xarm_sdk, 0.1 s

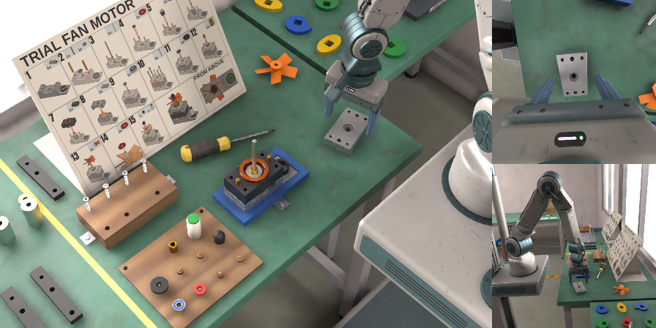R 374 -13 52, 0 0 -100, 97 23 1, 82. Base. Camera -168 802 1117, 45 -43 -78, -69 -72 0
arm.set_servo_cartesian([374.5, -12.8, 52.3, 179.7, -0.1, 103.5])
arm.set_gripper_position(633)
base.move(0.0, 0.0, 0.0)

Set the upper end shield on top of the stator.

arm.set_servo_cartesian([375.3, -14.4, 36.1, 180.0, 0.0, 103.6])
base.move(0.1, 0.0, 0.0)
